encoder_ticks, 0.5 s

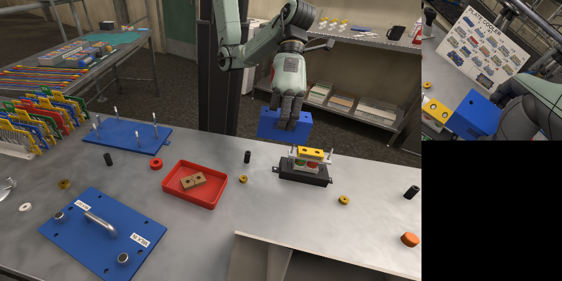R joints -40 15 114 -24 -99 31, 537 291 203, 0 0 -100, 100 -3 0, 53, tips 20 17 149, 30 90 150, 9 89 150, -14 51 67. Torso joints 715. Camera 1079 192 518, -77 -16 -62, -21 98 2
1596,2221,3345,1775,924,2404,53,20,17,149,30,90,150,9,89,150,-14,51,67,715

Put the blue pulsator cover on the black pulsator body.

1509,2314,3189,1739,953,2497,39,20,29,147,30,84,149,8,83,148,-14,51,67,715
